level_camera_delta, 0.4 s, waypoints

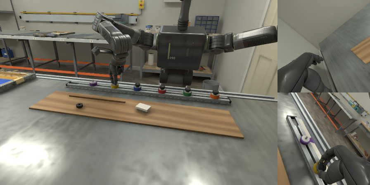R -116 290 752, 0 100 0, -34 0 94, 18, tips 15 29 124, 24 62 125, 6 63 125, -10 41 56, -22 41 51. L 562 3 580, 0 100 0, 20 0 98, 96, tips 15 12 123, 21 -106 124, 4 -106 125, -13 -107 122, -28 -104 102. Base. Camera 337, 1 42 91, 100 -2 0

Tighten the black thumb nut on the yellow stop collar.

R501499500500510500486t501512497i499495498m500492497r500501499l501500500 L500500500500500500500 B500500500
